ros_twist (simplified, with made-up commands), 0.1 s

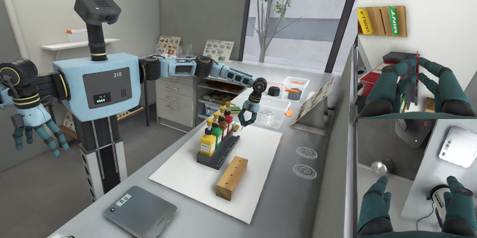R 281 -300 303, 0 0 -100, 83 56 0, 112, tips 19 -66 131, 19 66 131, -19 66 131, -19 -66 131. L 391 617 113, -16 -13 -98, 93 31 -19, 0, tips 19 7 131, 19 -7 131, -19 -6 131, -19 8 131. Base. Camera 955 -351 667, -67 59 -45, 66 76 0

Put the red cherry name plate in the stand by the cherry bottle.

right_twist: {linear: {x: -0.004, y: -0.001, z: 0.000}, angular: {x: 0.00, y: 0.00, z: 0.00}}
right_gripper: {position: 0.112}
right_thumb: {thumb_x: 0.000, thumb_y: 0.000, thumb_z: 0.000}
right_index: {index_x: 0.000, index_y: 0.000, index_z: 0.000}
right_middle: {middle_x: 0.000, middle_y: 0.000, middle_z: 0.000}
right_ring: {ring_x: 0.000, ring_y: 0.000, ring_z: 0.000}
left_twist: {linear: {x: 0.007, y: -0.097, z: -0.093}, angular: {x: -0.08, y: 0.13, z: -0.02}}
left_gripper: {position: 0.000}
left_thumb: {thumb_x: 0.000, thumb_y: 0.000, thumb_z: 0.000}
left_index: {index_x: 0.000, index_y: 0.000, index_z: 0.000}
left_middle: {middle_x: 0.000, middle_y: 0.000, middle_z: 0.000}
left_ring: {ring_x: 0.000, ring_y: 0.000, ring_z: 0.000}
cmd_vel: {linear: {x: 0.000, y: 0.000}, angular: {z: 0.00}}
